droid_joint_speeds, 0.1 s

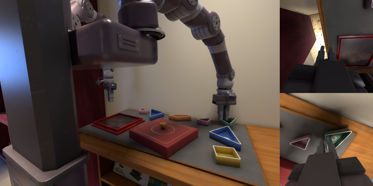R joints 24 83 14 47 1 36 -55, 518 -390 51, 1 1 -100, 50 -87 0, 16. L joints 16 48 33 93 0 6 -36, 393 285 118, 0 0 -100, -33 -95 0, 16. Torso joints 886. Base. Camera -289 -400 300, 83 53 -15, 54 -84 -4

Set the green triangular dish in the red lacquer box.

[0.01, 0.17, -0.05, -0.14, 0.00, 0.01, -0.01, 0.83, 0.00, 0.00, 0.00, 0.00, 0.00, 0.00, 0.00, 0.83, 0.000, 0.000, 0.000, 0.00]
